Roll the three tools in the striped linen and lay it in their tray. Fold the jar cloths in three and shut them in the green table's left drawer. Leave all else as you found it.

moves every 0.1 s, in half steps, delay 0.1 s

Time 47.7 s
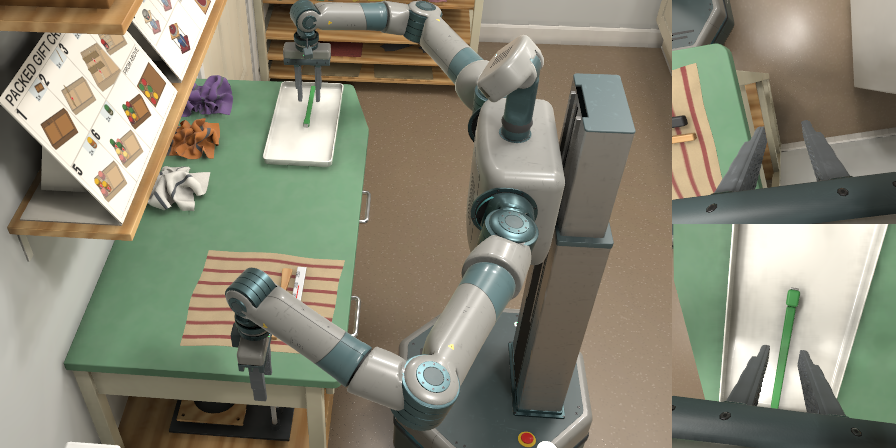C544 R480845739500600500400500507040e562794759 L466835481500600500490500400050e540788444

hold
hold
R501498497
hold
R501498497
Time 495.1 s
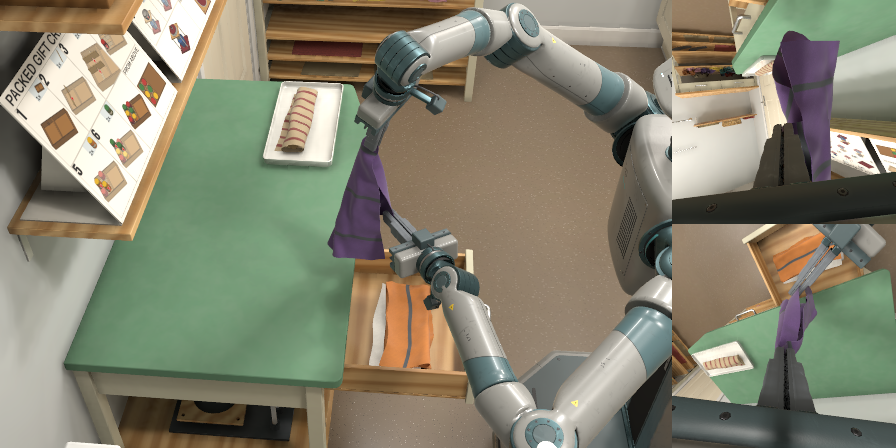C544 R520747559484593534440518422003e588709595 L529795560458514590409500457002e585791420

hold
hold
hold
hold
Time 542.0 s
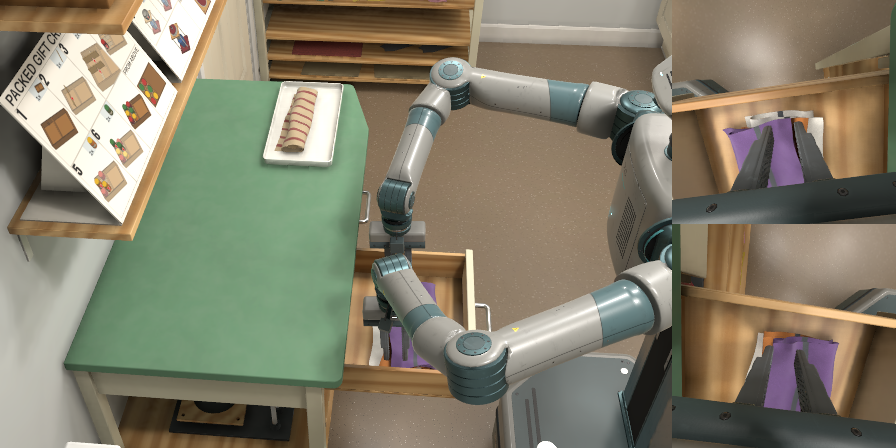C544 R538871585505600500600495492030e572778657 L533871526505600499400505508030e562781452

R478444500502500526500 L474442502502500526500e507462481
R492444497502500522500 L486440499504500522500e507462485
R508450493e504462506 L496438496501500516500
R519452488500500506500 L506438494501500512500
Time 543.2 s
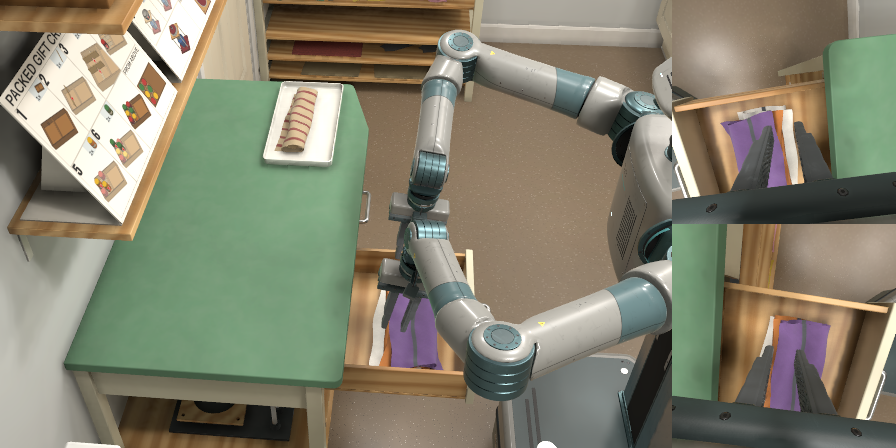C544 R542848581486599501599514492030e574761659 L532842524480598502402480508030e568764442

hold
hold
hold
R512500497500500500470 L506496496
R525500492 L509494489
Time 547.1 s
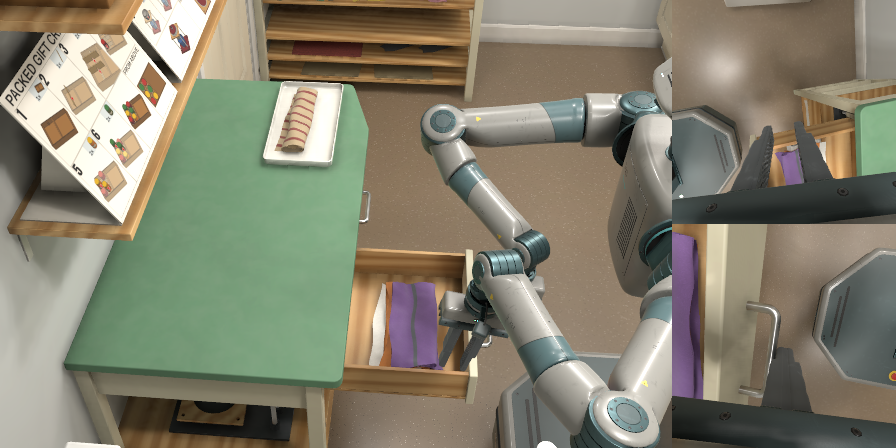C544 R594880552486599501599514492000e564785620 L558824485479598501402479508030e603759405

R456498503
R448498504
R444498504
R440498507
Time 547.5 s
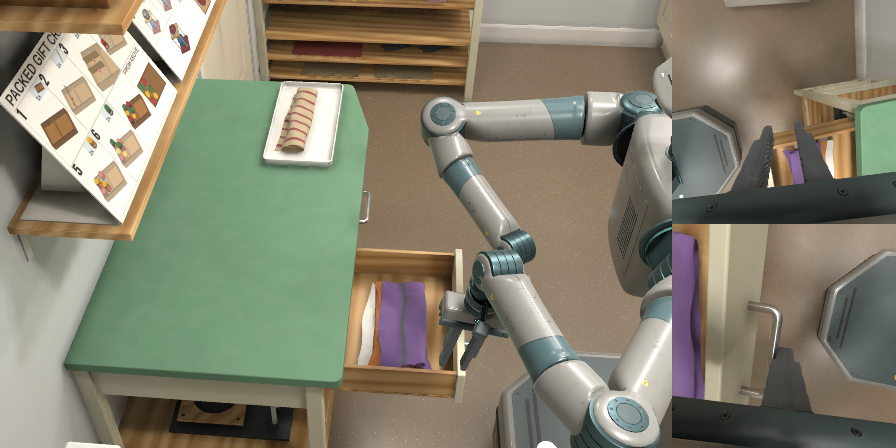C544 R586880552486599501599514492000e564783623 L558824485479598501402479508030e603759405

R438496507
R440496507
R440496507
R440496507
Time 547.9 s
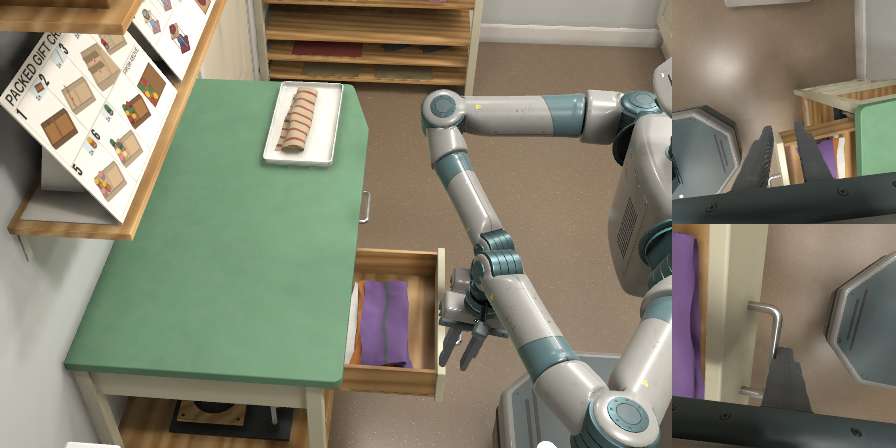C544 R575880553487599501599514492000e564781628 L558824485480598501402479508030e603759405

R440496505
R440496505
R440496505
R442496504e500490506
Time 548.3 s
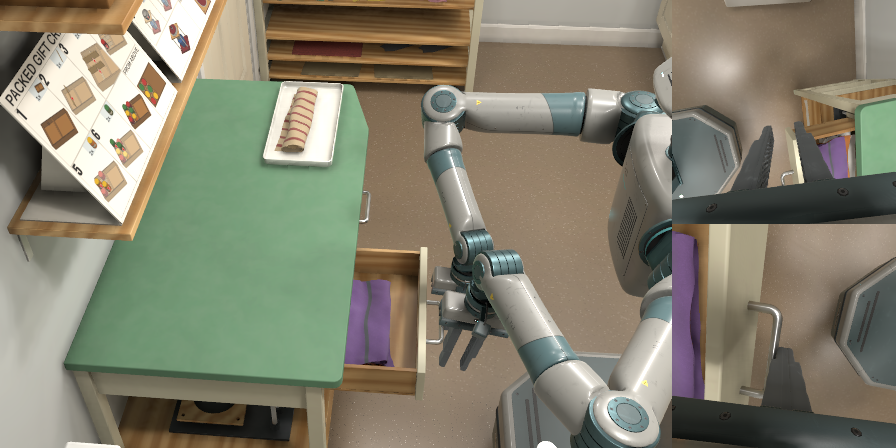C544 R565880554487599501599514492000e564780631 L558824485479598501402479508030e603759405

R442496504
R442496504
R442496504
R442496504
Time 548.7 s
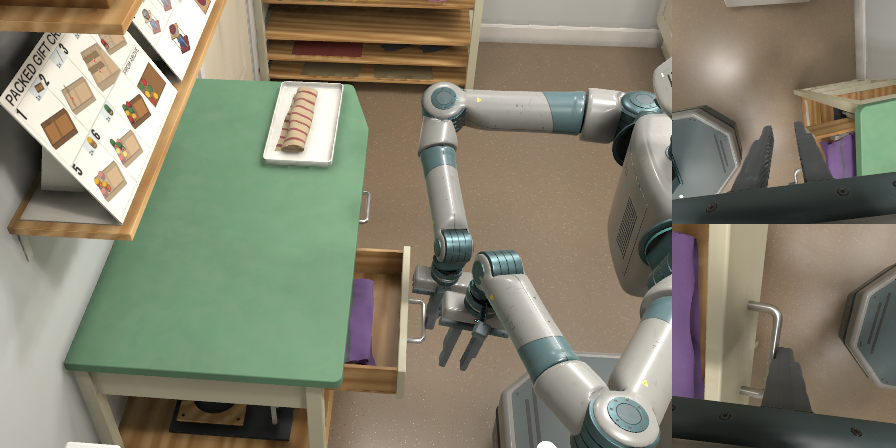C544 R554880555487599501599514492000e565778632 L558824485479598501402479508030e603759405

R442496504
R442496504
R442496504
R442494504e500498494
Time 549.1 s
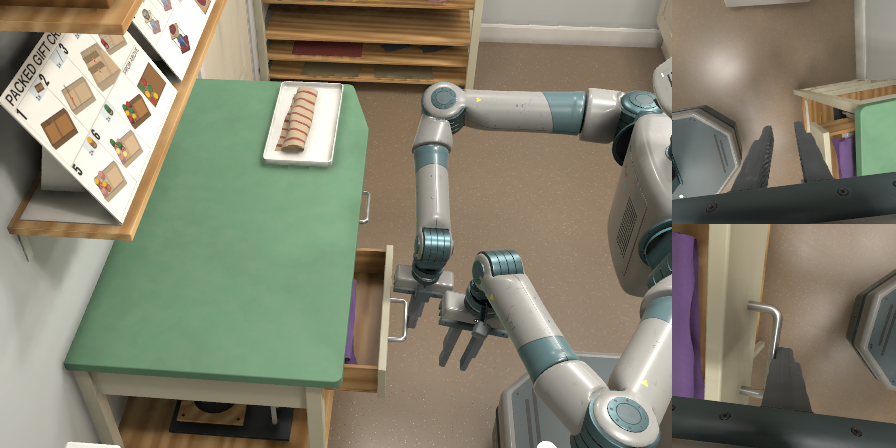C544 R543880556487599501599513492000e565779632 L558824485479598501402479508030e603759405

R442494504e497498490
R446496504
R450496506
R456496505
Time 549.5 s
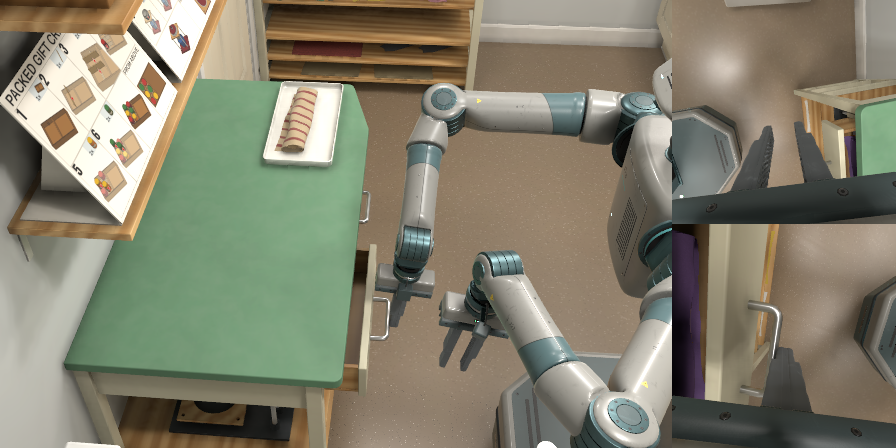C544 R533880557487599501599513492000e564779631 L558824485479598501402479508030e603759405

R462496505 L502498502
R470496502
R476496502
R480496502
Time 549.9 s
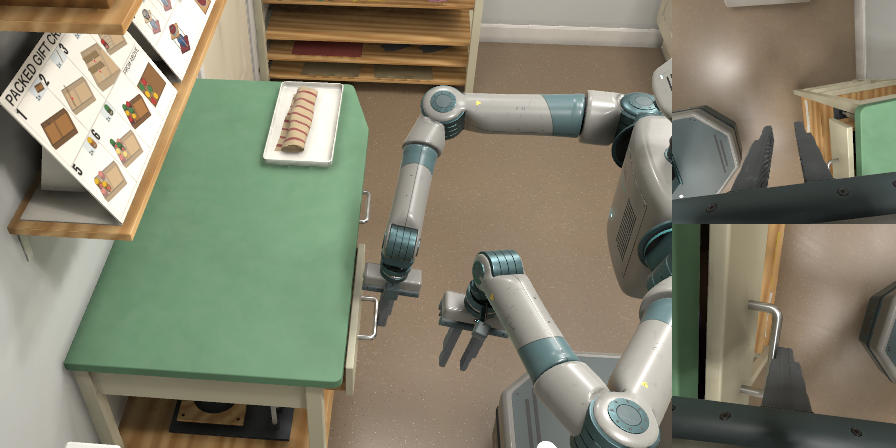C544 R527880557486599501599514492000e564780630 L558824485479598501402479508030e603759405

R486496501
R492496501
hold
hold
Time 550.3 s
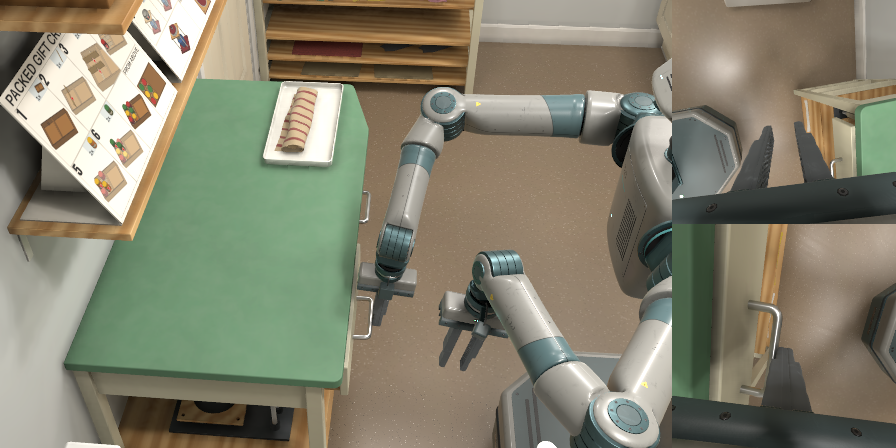C544 R524880558486599501599514492000e564780629 L558824485480598501402479508030e603759405

hold
R498496500
R496496500
R492496501
R492496501
R492496501
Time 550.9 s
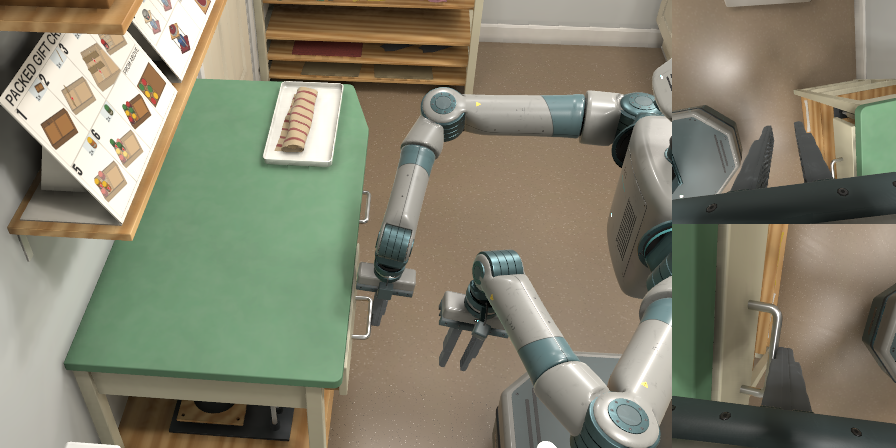C544 R523880558486599501599514492000e564780629 L558824485479598501402479508030e603759405

R492496501
R492496501
R492496501
R492496501
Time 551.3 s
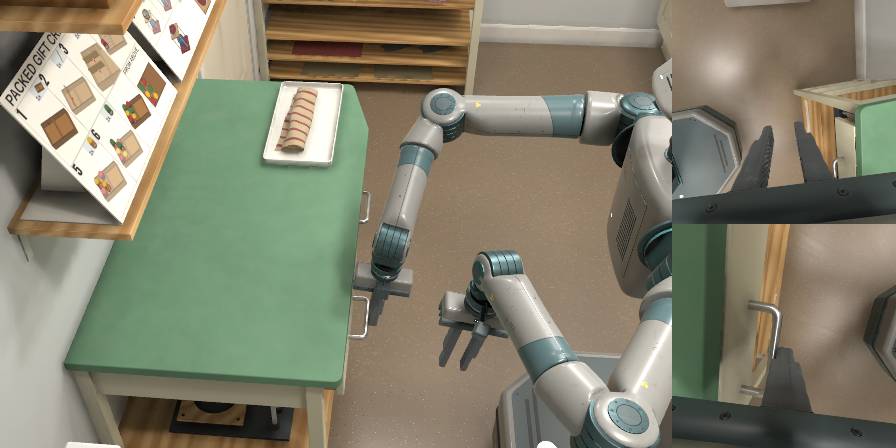C544 R522880558486599501599514492000e564781629 L558824485480598501402479508030e603759405

R492496501
R492496501
R494496500
R492496501
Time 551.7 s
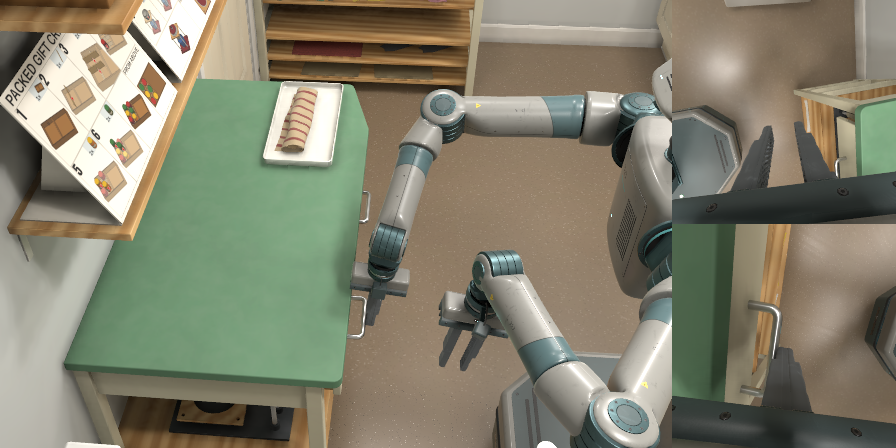C544 R520880558486599501599514492000e564781628 L558824485480598501402479508030e603759405

R492496501
R492496501
R494496500
R492496501
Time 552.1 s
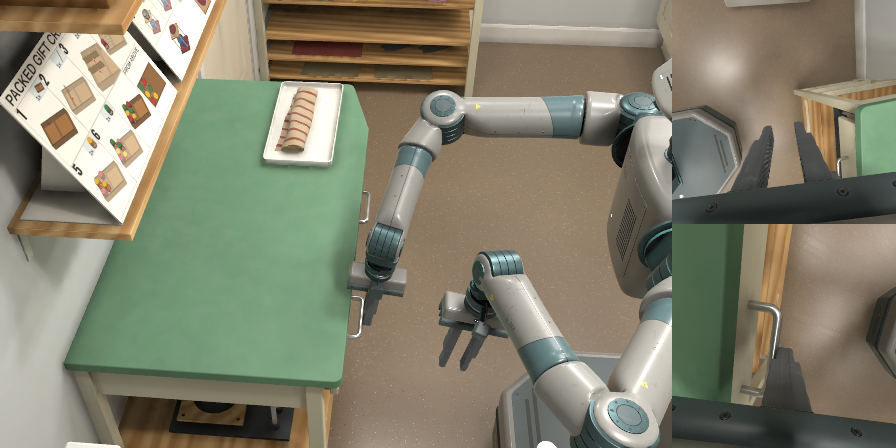C544 R518880558486599501599514492000e564782628 L558824485480598501402479508030e603759405

R492498501
R492498501
R494498500
R494498500
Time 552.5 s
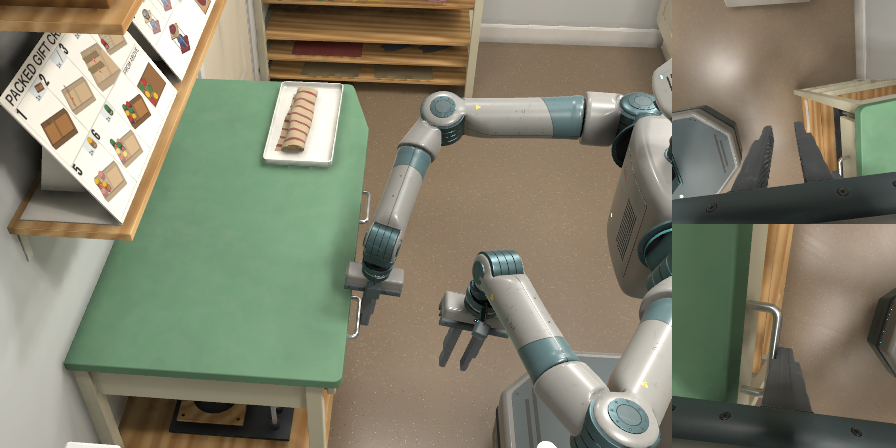C544 R517880558486599501599514492000e564782628 L558824485479598501402479508030e603759405

R492498501
R490498501
R502498502500500500500
hold
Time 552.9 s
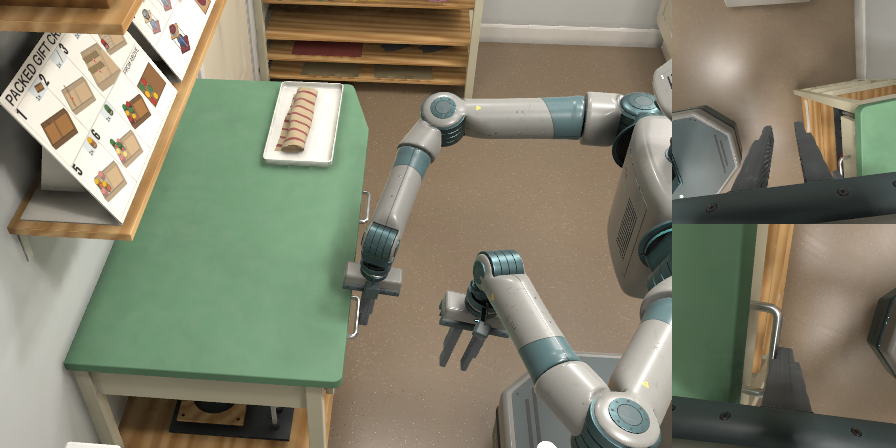C544 R516880558487599501599513492000e564782627 L558824485479598501403479508030e603759405

hold
R500498500
hold
R500498500
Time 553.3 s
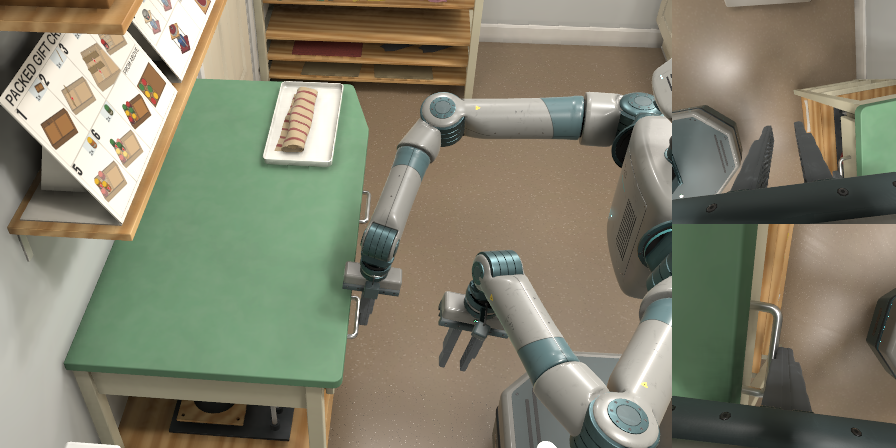C544 R516880558487599501599513492000e564782627 L558824485480598501402480508030e603759405

hold
R508496501
R518494503
R537492505500500502500
R555492508
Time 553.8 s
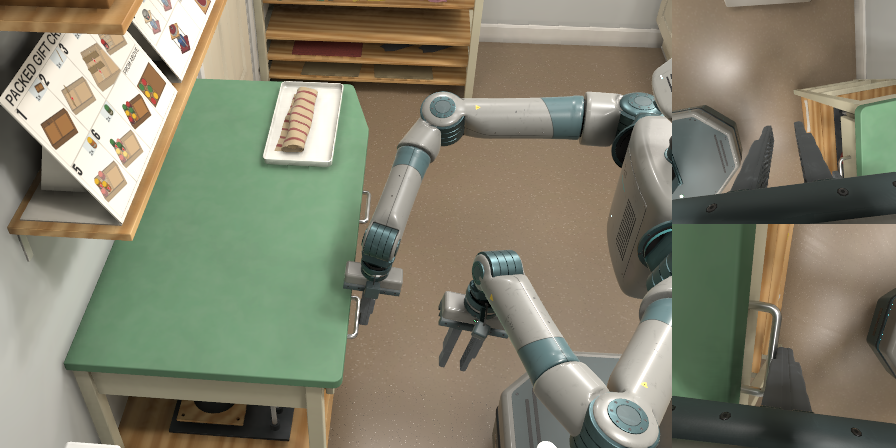C544 R517880558487599501599514492000e564782628 L557824485480598501402480508030e603759405

R571488511
R581484516e505476534
R569484515
R543490511
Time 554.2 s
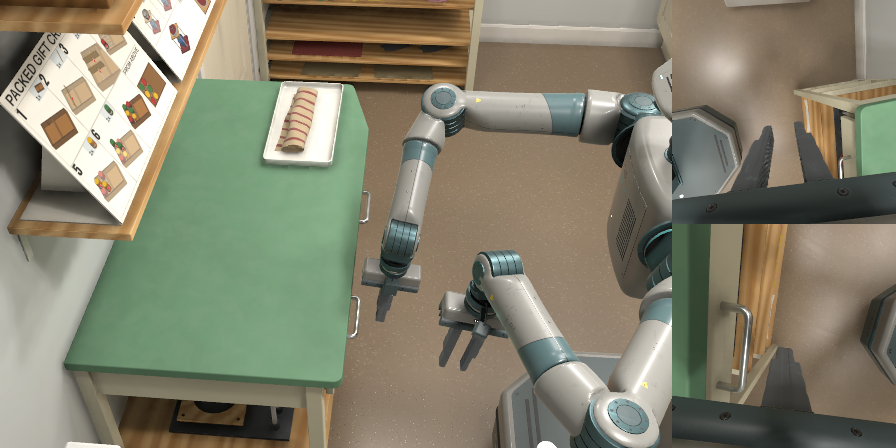C544 R528878560485599501599515492000e565779633 L558824485480598501402479508030e603759405

hold
hold
hold
R506496504500500500540 Le496490502
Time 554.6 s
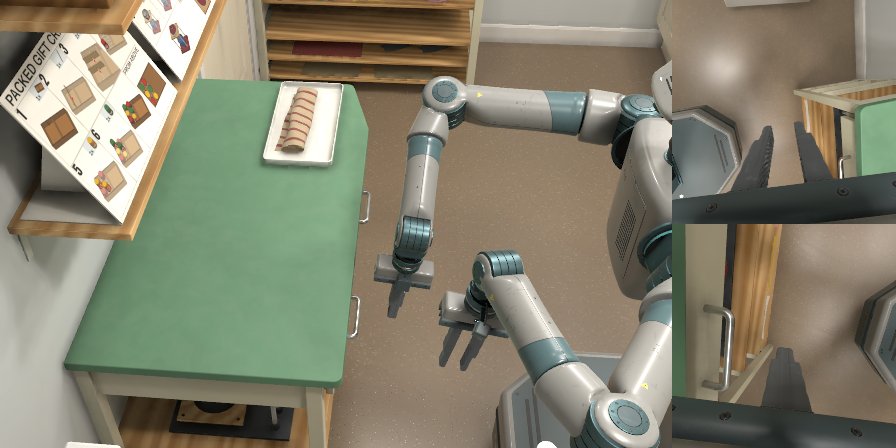C544 R533877561486599501599514492000e565777636 L558824485479598501402479508030e603760405

R524482520500500500540
R543468543500500502540
R549456562500502502520
R546448571
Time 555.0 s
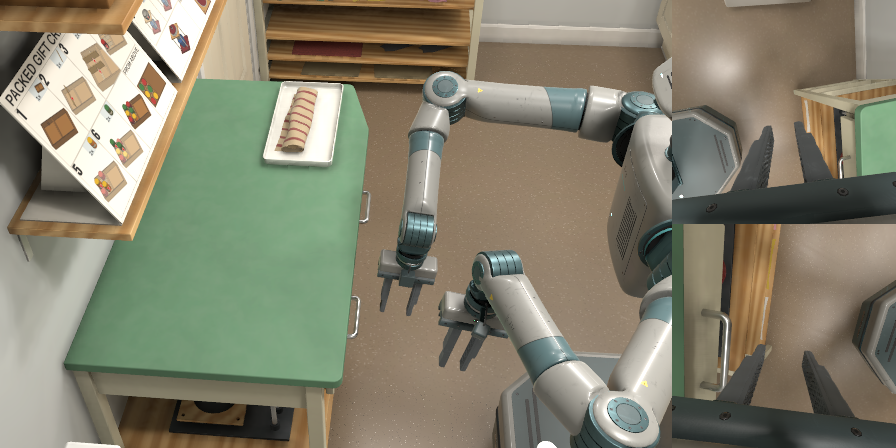C544 R537875564485599501599515492052e566774639 L558824485480598501402480508030e603759405

R538444575500500502500
R538446577e532456580
R536444577e536452577
R536444575500500500500
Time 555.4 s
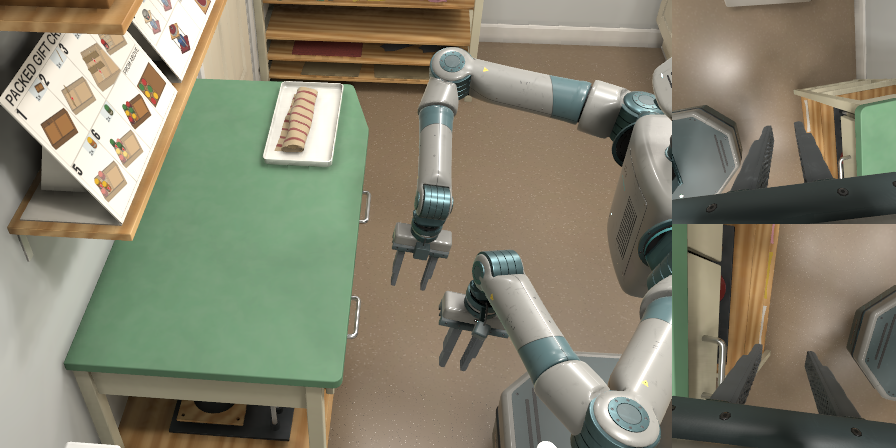C544 R544865577483599501598517492060e571767654 L558824485480598501402479508030e603759405

R536446575
R536446575500500502500
R536446577
R536446577
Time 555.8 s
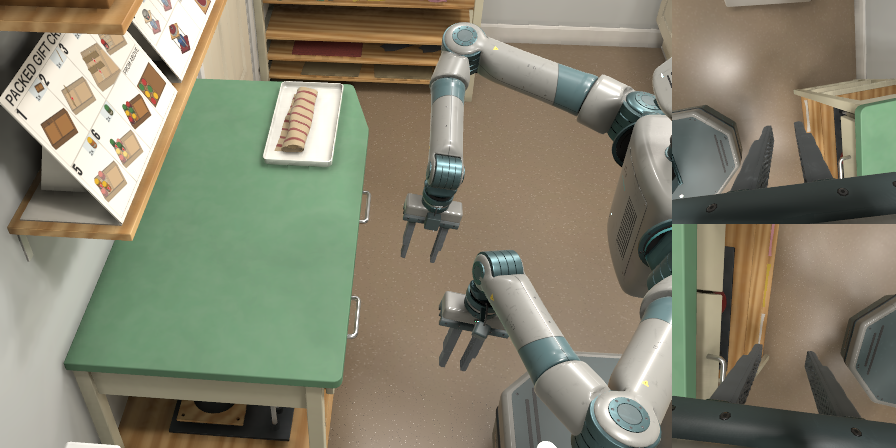C544 R550855591483598501598517492060e579759668 L558824485480598501402479508030e603759405

R536446575
R536446575502500502500e561466566
R536446575e567466567
R538444575
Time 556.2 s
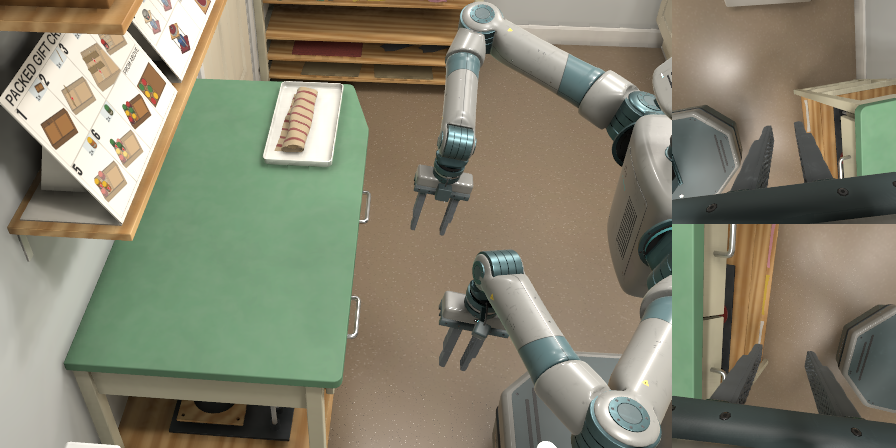C544 R557846604481598501598519492060e590754682 L558824485480598501402479508030e603759405

R538446575
R536446575500500502500
R536446575
R536446573
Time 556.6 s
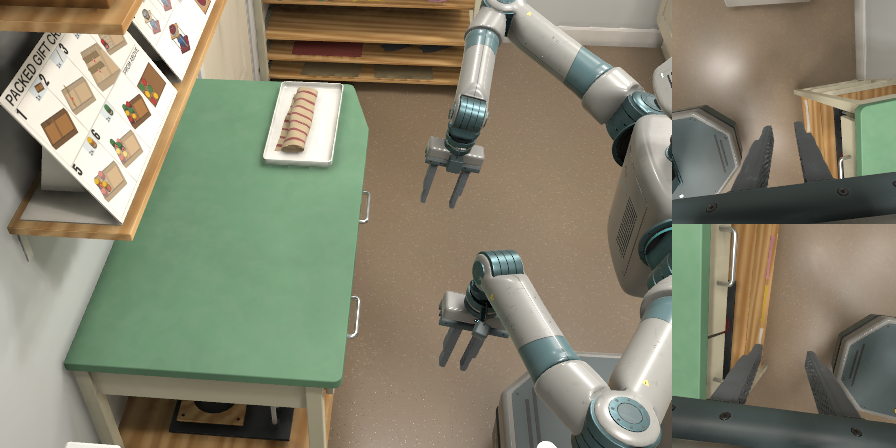C544 R563836618480598501598520492060e605749695 L558824485480598501402479508030e603759405

R531452566
R526460556502502502500e565496539
R521468542e550496528
R516476531e538496521
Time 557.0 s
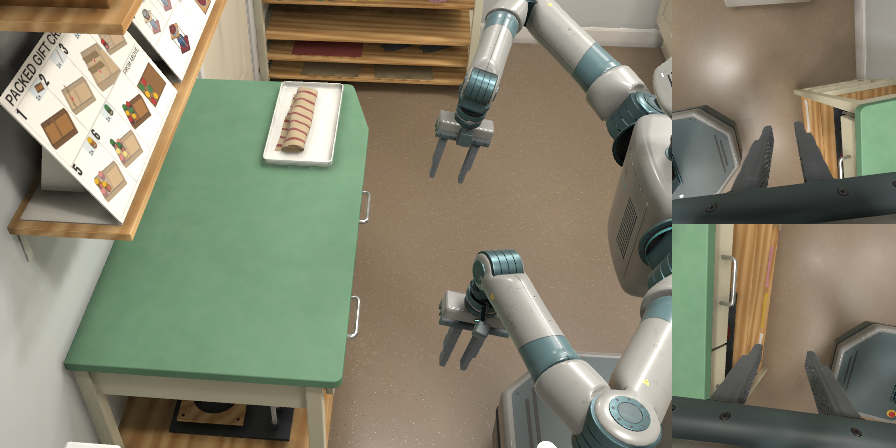C544 R569827630479598501597521492060e620749705 L558824485479598501402479508030e603759405

R509486517
hold
hold
hold
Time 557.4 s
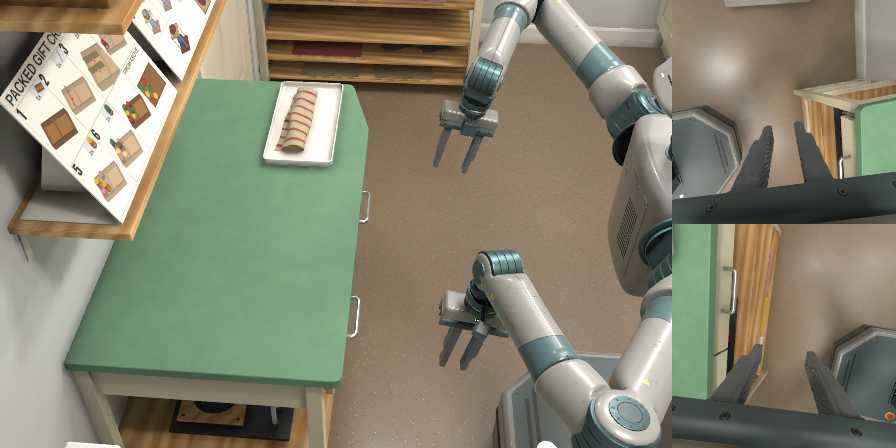C544 R571824634479598502597521491060e625748707 L558824485480598501402479508030e603759405

hold
hold
hold
hold
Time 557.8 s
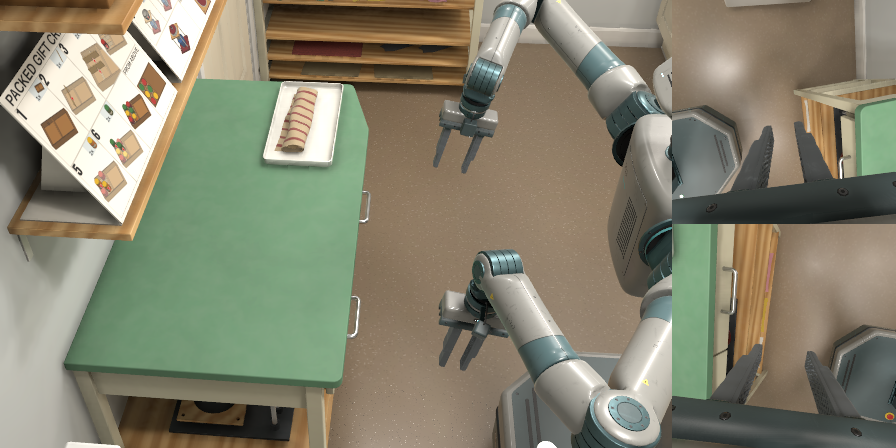C544 R571824634479598502597521491060e625748707 L558824485480598501402479508030e603759405

hold
hold
hold
hold
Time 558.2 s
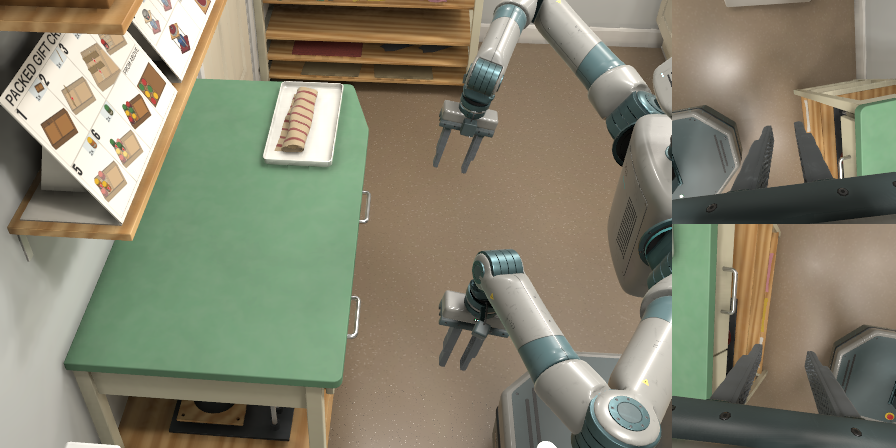C544 R571824634479598502597521491060e625748707 L558824485479598501402479508030e603759405

done
